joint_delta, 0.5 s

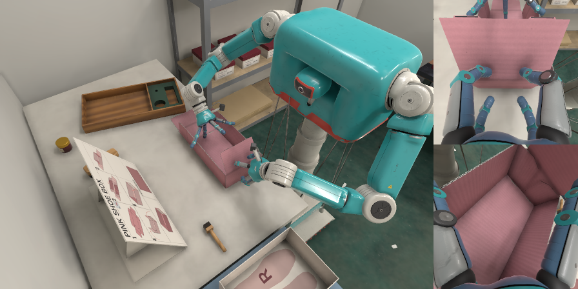R joints 18 47 -29 104 90 -70 29, 383 -190 71, -2 73 -68, 100 1 -3, 126, tips 0 -105 99, 104 0 100, 0 105 99, -105 0 99. L joints 29 24 -38 104 67 -71 96, 386 11 97, -1 -73 -68, -71 -47 52, 65, tips 0 39 123, 39 0 123, 0 -39 123, -39 0 123. Torso joints 501. Base. Camera 829 448 927, -38 -54 -75, -81 58 0

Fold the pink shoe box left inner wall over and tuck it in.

R498498500496499504491500t500499498i501500498m500504492r494500491 L615428396432375386640502t500501500i501500500m500500500r500500500 B500500500
